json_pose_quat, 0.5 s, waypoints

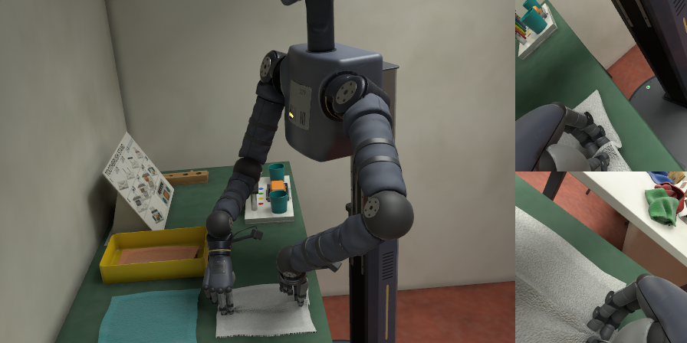R 412 117 18, -1 -2 -100, 42 91 -2, 2, tips 17 40 123, 23 58 125, 6 57 124, -10 43 56, -22 42 51. L 237 196 17, 1 2 -100, 42 91 2, 1, tips 16 -55 120, 23 -73 125, 6 -71 124, -10 -40 59, -21 -41 53. Base. Camera 745 1304 906, -33 -86 -38, -92 38 -7
{"right": {"position": [0.412, 0.117, 0.018], "rotation": [0.002, -0.216, -0.976, 0.009], "gripper": 0.002, "thumb": [0.017, 0.040, 0.123], "index": [0.023, 0.058, 0.125], "middle": [0.006, 0.057, 0.124], "ring": [-0.010, 0.043, 0.056], "little": [-0.022, 0.042, 0.051]}, "left": {"position": [0.237, 0.196, 0.017], "rotation": [0.003, 0.215, 0.976, 0.009], "gripper": 0.001, "thumb": [0.016, -0.055, 0.120], "index": [0.023, -0.073, 0.125], "middle": [0.006, -0.071, 0.124], "ring": [-0.010, -0.040, 0.059], "little": [-0.021, -0.041, 0.053]}, "base": [0.000, 0.000, 0.000]}

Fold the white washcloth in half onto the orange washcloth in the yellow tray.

{"right": {"position": [0.413, 0.117, 0.021], "rotation": [0.002, -0.216, -0.976, 0.012], "gripper": 0.000, "thumb": [0.017, 0.057, 0.116], "index": [0.022, 0.049, 0.122], "middle": [0.006, 0.049, 0.121], "little": [-0.021, 0.042, 0.051]}, "left": {"position": [0.239, 0.199, 0.021], "rotation": [0.003, 0.216, 0.976, 0.013], "gripper": 0.000, "thumb": [0.017, -0.063, 0.116], "index": [0.022, -0.063, 0.123], "middle": [0.006, -0.065, 0.123], "ring": [-0.010, -0.042, 0.056], "little": [-0.021, -0.042, 0.051]}}
